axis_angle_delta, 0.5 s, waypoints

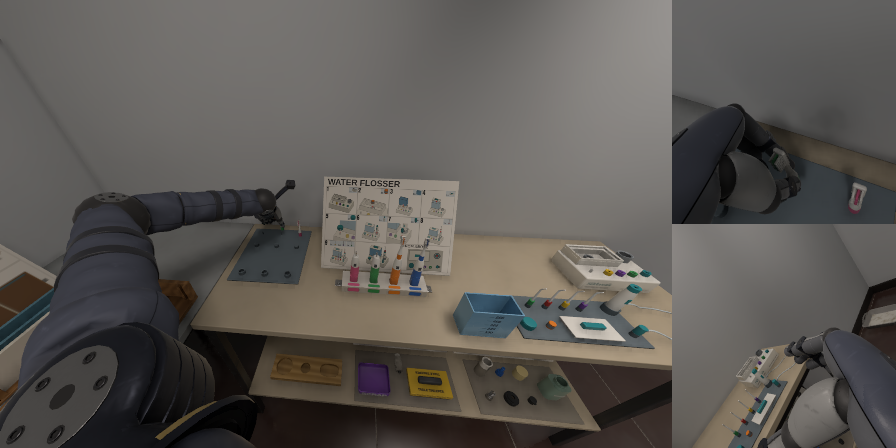R 338 -470 290, 71 67 -21, 69 -72 3, 96, tips 15 -12 123, 21 106 124, 4 106 125, -13 107 122, -28 104 102. L 562 623 69, 36 -8 -93, -25 -97 -1, 0, tips 15 -35 125, 16 -55 126, 7 -43 66, -10 -41 59, -21 -40 53. Base. Head 36 36. Camera 121 51 566, 66 47 -59, 58 -81 0

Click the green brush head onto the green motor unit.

right position: 0.0 0.0 0.0
left position: -0.1 -9.2 6.6; rotation: 0.01 -0.02 -1.00 0.5; gripper: 0.0; thumb: 0.1 -1.0 -0.3; index: 0.1 1.0 -0.3; middle: 0.0 -0.1 -0.3; ring: 0.0 -0.2 -0.3; little: 0.0 -0.1 -0.1
base: 0.0 0.0 0.0
head: -0.1 0.0
